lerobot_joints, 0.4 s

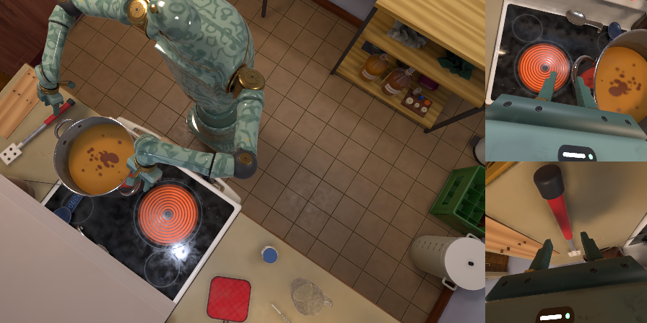R joints 76 72 -83 93 77 -59 58, 563 -474 68, 56 -10 -82, 18 98 0, 55. L joints 116 36 -92 103 -133 98 36, 560 141 299, 57 -3 -82, -4 -100 1, 36. Torso joints 369. Base. Camera 422 476 1338, -13 -9 -99, -59 81 1
{"right_j1.pos": 76.5, "right_j2.pos": 72.2, "right_j3.pos": -83.1, "right_j4.pos": 93.4, "right_j5.pos": 76.5, "right_j6.pos": -59.3, "right_j7.pos": 57.7, "right_grip.pos": 50, "left_j1.pos": 116.2, "left_j2.pos": 35.8, "left_j3.pos": -91.5, "left_j4.pos": 102.8, "left_j5.pos": -132.8, "left_j6.pos": 98.1, "left_j7.pos": 36.4, "left_grip.pos": 33, "t1.pos": 368.7, "forward.pos": 0.0, "left.pos": 0.0, "turn_left.pos": 0.0}

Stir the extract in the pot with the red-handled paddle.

{"right_j1.pos": 74.8, "right_j2.pos": 70.4, "right_j3.pos": -83.4, "right_j4.pos": 90.5, "right_j5.pos": 75.0, "right_j6.pos": -56.6, "right_j7.pos": 56.6, "right_grip.pos": 50, "left_j1.pos": 116.2, "left_j2.pos": 35.8, "left_j3.pos": -91.5, "left_j4.pos": 102.8, "left_j5.pos": -132.7, "left_j6.pos": 98.1, "left_j7.pos": 36.3, "left_grip.pos": 33, "t1.pos": 368.7, "forward.pos": -0.1, "left.pos": -0.2, "turn_left.pos": 0.0}
